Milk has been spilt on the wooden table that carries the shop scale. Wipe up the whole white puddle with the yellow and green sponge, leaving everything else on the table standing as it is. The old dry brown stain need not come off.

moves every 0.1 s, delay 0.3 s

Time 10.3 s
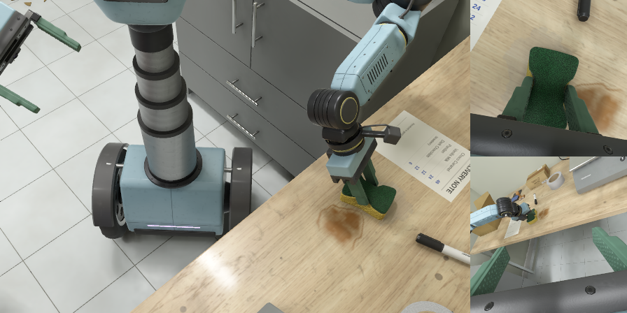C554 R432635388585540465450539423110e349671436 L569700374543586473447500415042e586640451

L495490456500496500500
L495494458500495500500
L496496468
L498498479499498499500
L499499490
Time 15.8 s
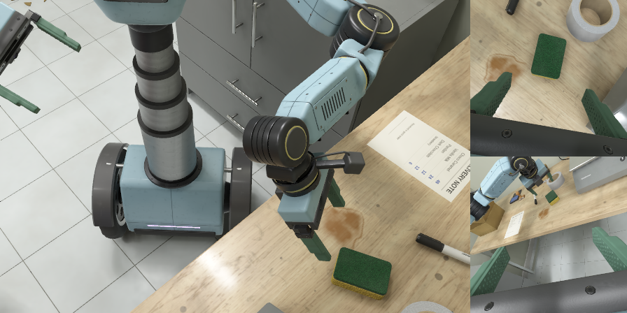C554 R432635388585540465450539423110e349671436 L543673340548586482465500406094e558633411

hold
hold
hold
hold
hold
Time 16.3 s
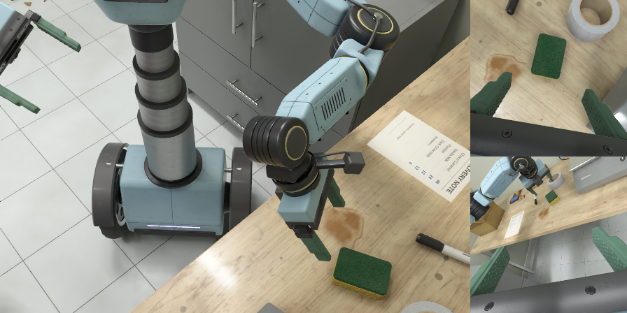C554 R432635388585540465450539423110e349671436 L543673340548586482465500406094e558633411

done
